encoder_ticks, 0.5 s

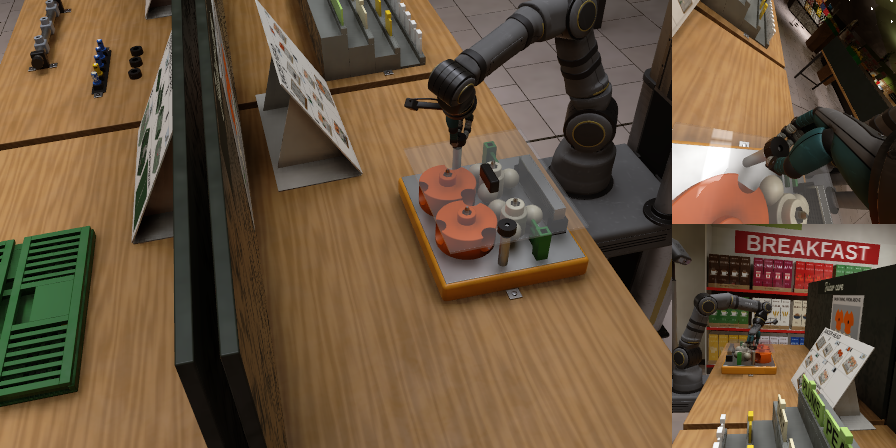R joints 31 14 59 92 -28 114 153, 368 39 140, 1 0 -100, -59 -81 -1, 24, tips 13 23 104, 18 60 106, 3 58 106. Torso joints 393. Base. Camera 756 1114 949, -9 -74 -67, -98 19 -8
2398,2210,2721,3090,1726,3350,3791,24,13,23,104,18,60,106,3,58,106,393,0,0,2048

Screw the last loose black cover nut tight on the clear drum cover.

2471,1998,2732,3223,1719,3134,3383,34,13,17,104,18,67,105,3,64,105,393,0,0,2048
